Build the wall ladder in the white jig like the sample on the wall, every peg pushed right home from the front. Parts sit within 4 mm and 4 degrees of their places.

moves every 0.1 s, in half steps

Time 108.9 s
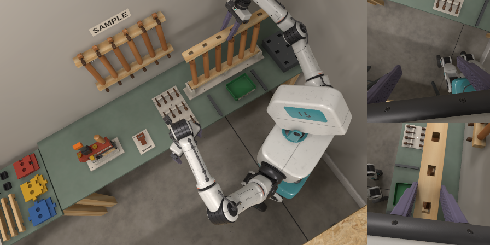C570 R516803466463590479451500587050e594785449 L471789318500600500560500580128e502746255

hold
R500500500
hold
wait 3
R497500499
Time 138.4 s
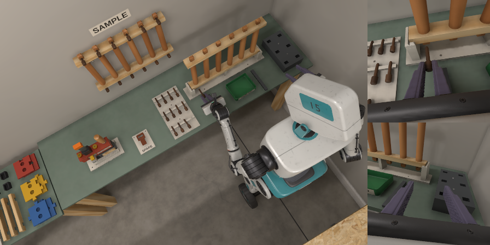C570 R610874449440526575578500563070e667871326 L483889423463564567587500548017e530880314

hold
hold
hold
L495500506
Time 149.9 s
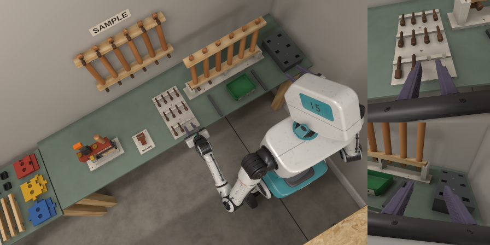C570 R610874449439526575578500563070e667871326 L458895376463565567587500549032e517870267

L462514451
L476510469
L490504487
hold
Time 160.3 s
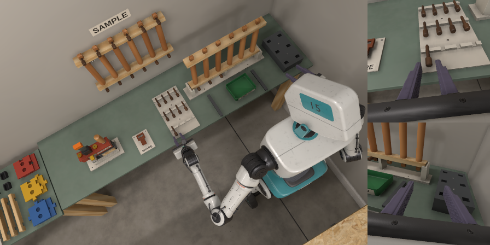C570 R610874449440526575578500563070e667871326 L443898364463564567587499549032e503852252

L491516518499500502500
L489518517
L491516515
L493512515
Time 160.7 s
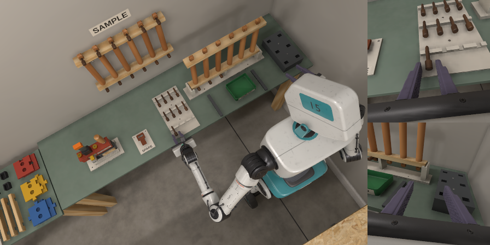C570 R610874449440526575578500563070e667871326 L440902368462564567587500549032e501855256

hold
hold
hold
L500500500500500500468
hold
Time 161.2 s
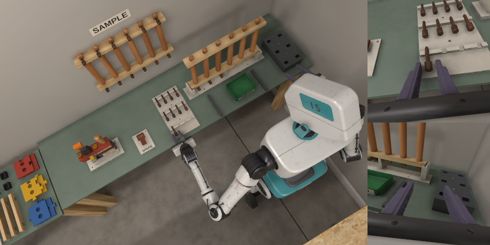C570 R610874449440526575578500563070e667871326 L440903369462564567587500549032e500856257

hold
hold
hold
hold
L500492500
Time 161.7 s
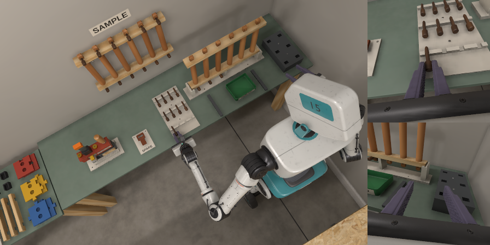C570 R610874449440526575578500563070e667871326 L440903369462564567587500549016e500856257

L500478500
L513468510
L535462530501500498500
L559466548
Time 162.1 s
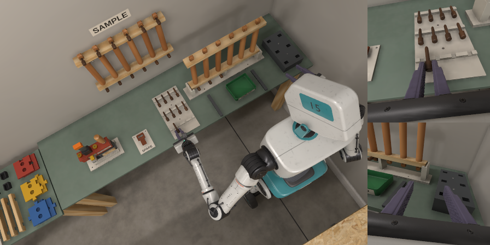C570 R610874449440526575578500563070e667871326 L445895373463564567587500549016e500856258

L576476562502500497500
L584486568
L586490569502502497500
L586488569502502497500
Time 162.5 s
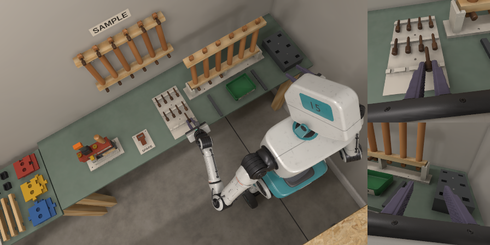C570 R610874449440526575578500563070e667871326 L464892388464564568587497549016e504866269

L586488569501502496500
L586490569502500494500
L586492569505500494500
L587494567505502494500
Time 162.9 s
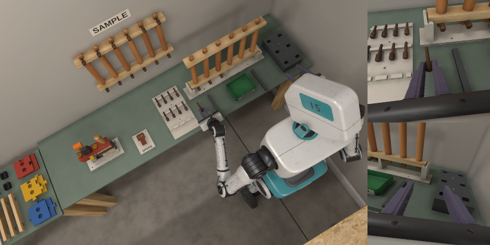C570 R610874449440526575578500563070e667871326 L483890403466564569587493549016e511875285

L588496566503502492500
L588498566505500491500
L590500567505500491500
L590500567506500489500
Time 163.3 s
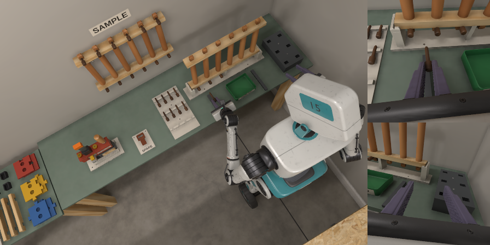C570 R610874449440526575578500563070e667871326 L500890416470564571586487549016e522880301

L588500566506500489500
L588500566506502489500
L588500566506502489500e542498553
L588500566507500491500e521492554
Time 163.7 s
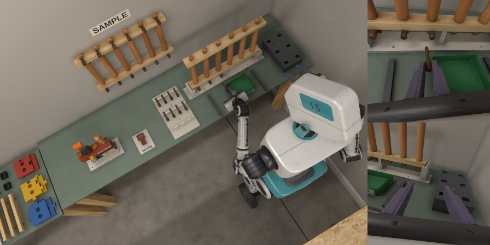C570 R610874449440526575578500563070e667871326 L522890432476563574585477548016e534881314

L588500566507500491500e510488556
L579500568505500491500e505484559
L559500571503500492500e507482563
L529500563502502494500
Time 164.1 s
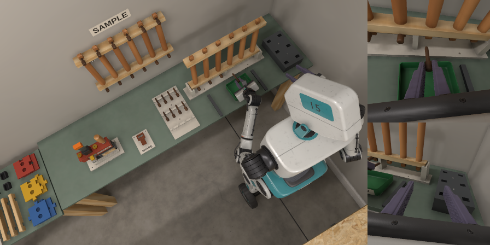C570 R610874449440526575578500563070e667871326 L537890447478562576583471548016e536877327

L503500545502502497500
L489498524
L493498509
hold
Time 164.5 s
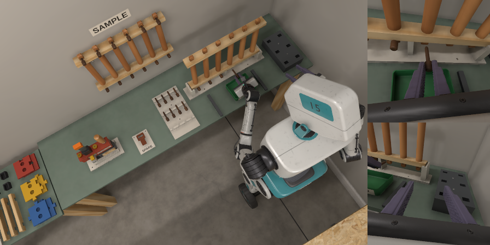C570 R610874449440526575578500563070e667871326 L536889452479561576583470547016e536875332

hold
L494500505
L489500514498502499500
L486498522500504497500
L484498523501504498500
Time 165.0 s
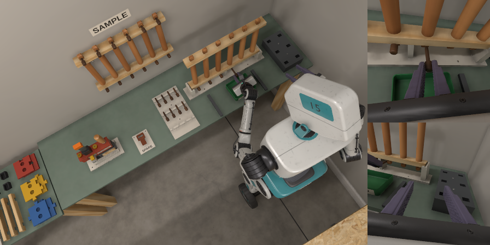C570 R610874449440526575578500563070e667871326 L534889455481562576583469546016e534874334

L486498522
L488500519
L487500520
L486500522500500500500
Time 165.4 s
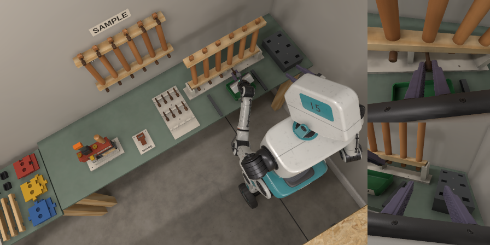C570 R610874449440526575578500563070e667871326 L531889459482561577584469545016e533873337

L484500528
L480498533
L482498529
L484498523
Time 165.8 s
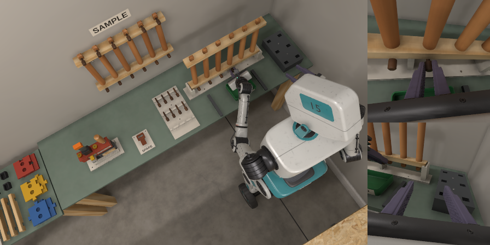C570 R610874449440526575578500563070e667871326 L529889464483562576584469545016e531870341

L489498517
hold
hold
L495498504
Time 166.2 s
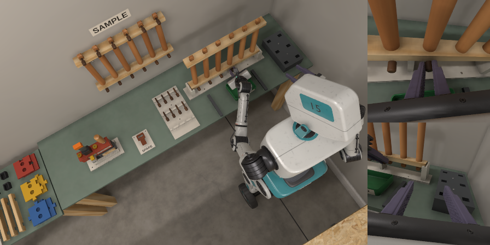C570 R610874449440526575578500563070e667871326 L528889464483562576584469545016e531870342

L497498500502500501510
L498498499502500501508
hold
hold
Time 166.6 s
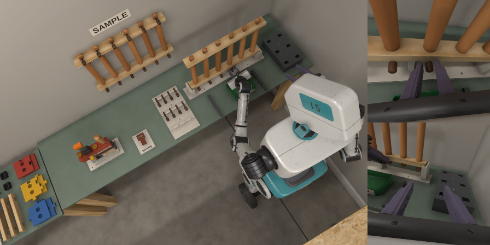C570 R610874449440526575578500563070e667871327 L528889464482562577584469544026e531870342

L501502498
L508500486
L513498470500500500508
L513496444
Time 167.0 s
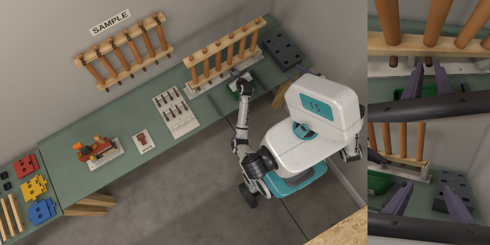C570 R610874449439526575578500563070e667871327 L530889460482562577584469544024e532872339

L503496424499498504500
L465498425497498508500e472522441
L426500435494500508500
L404502441494500508500
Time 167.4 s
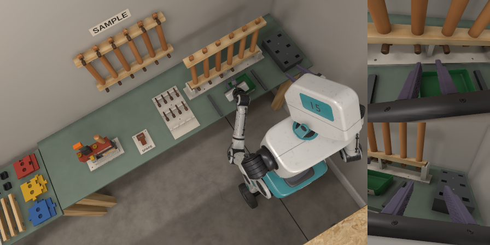C570 R610874449439526575578500563070e667871327 L520888444479563575585474546032e527876327

L404504441495500509500
L404500441494498511500
L404500441494498511500
L403502443494498511500e440490446
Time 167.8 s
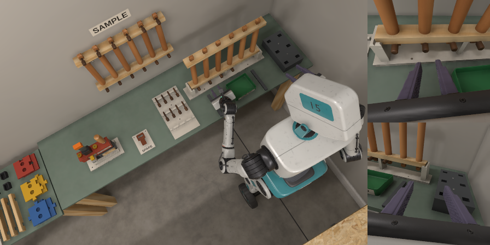C570 R610874449439526575578500563070e667871327 L499889431474564573587482547032e515877315

L403502443494498511500
L404500441495498509500
L406502442495500509500
L407510441494500511500
